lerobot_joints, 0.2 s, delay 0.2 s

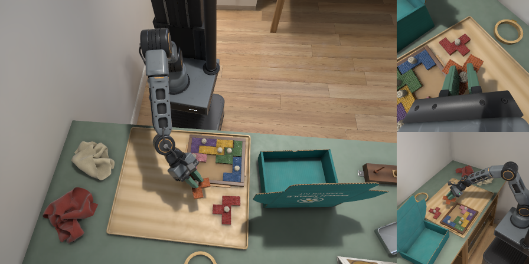R joints -16 25 101 -108 -34 -111, 580 250 125, 41 67 -62, 90 -40 17, 19. Torso joints 373. Base. Camera 806 371 1066, -41 -15 -90, -23 97 -6
{"j1.pos": -15.7, "j2.pos": 24.8, "j3.pos": 100.5, "j4.pos": -107.9, "j5.pos": -33.9, "j6.pos": -110.7, "grip.pos": 21, "t1.pos": 373.3, "forward.pos": 0.0, "left.pos": 0.0, "turn_left.pos": 0.0}

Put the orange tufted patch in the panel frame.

{"j1.pos": -13.2, "j2.pos": 28.2, "j3.pos": 95.2, "j4.pos": -115.4, "j5.pos": -49.8, "j6.pos": -115.6, "grip.pos": 0, "t1.pos": 373.3, "forward.pos": 0.0, "left.pos": 0.0, "turn_left.pos": 0.0}
